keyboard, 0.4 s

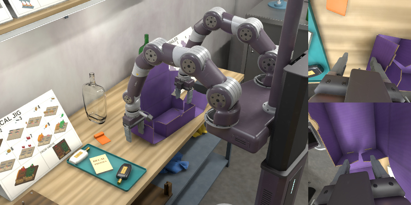R 146 1009 1641, -1 100 2, -73 -2 68, 64. L -99 1044 1373, 3 100 4, 67 -5 74, 69. Base. Camera 1882, 0 53 85, 100 1 0

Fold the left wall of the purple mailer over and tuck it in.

L> d26 r40 w30
